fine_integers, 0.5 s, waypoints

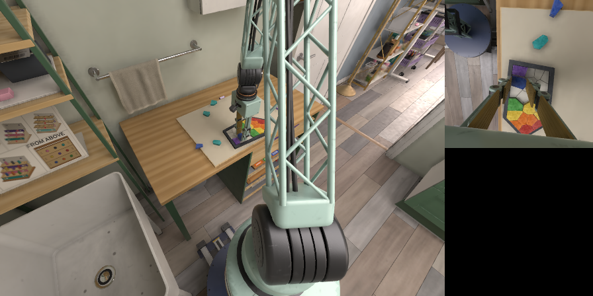R 525 -331 69, 0 0 -100, 99 -13 0, 43. Base. Camera 41 164 784, 50 -38 -77, -60 -80 0
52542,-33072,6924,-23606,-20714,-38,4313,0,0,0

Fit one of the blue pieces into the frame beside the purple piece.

52423,-32914,5445,-23610,-20708,-40,3007,2,4,-2
